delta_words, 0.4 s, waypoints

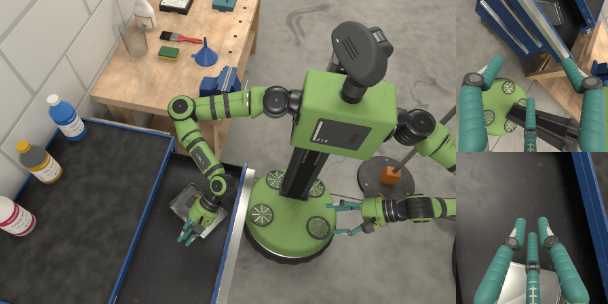R -134 1042 289, -53 65 -54, -75 -66 -6, 20. L 328 946 334, -81 58 12, -51 -79 35, 83. Camera 2014, 0 86 51, 100 -1 0

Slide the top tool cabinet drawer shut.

R right 133 up 16 near 130 tipaway 3 cw 7 tipleft 3 L right 0 tipaway 0
